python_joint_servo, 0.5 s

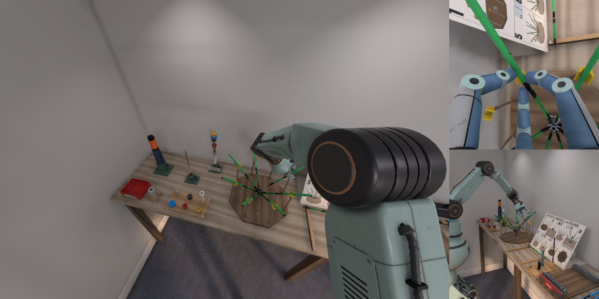R joints -21 32 92 -53 60 -89, 556 41 198, 26 -60 -76, -71 41 -57, 19, tips 0 -21 147, 9 5 147, -19 10 147. Torso joints 271. Base. Camera 54 230 740, 72 18 -67, 24 -97 0
arm.servo_j([-0.363, 0.566, 1.604, -0.928, 1.040, -1.552])
arm.gripper.move(0.019)
arm.move_thumb(0.000, -0.021, 0.147)
arm.move_index(0.009, 0.005, 0.147)
arm.move_middle(-0.019, 0.010, 0.147)
torso.move(0.271)
base.move(0.000, 0.000, 0.000)

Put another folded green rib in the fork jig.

arm.servo_j([-0.414, 0.680, 1.560, -1.004, 1.061, -1.466])
arm.gripper.move(0.004)
arm.move_thumb(0.000, -0.020, 0.146)
arm.move_index(0.005, 0.003, 0.145)
arm.move_middle(-0.018, 0.011, 0.147)
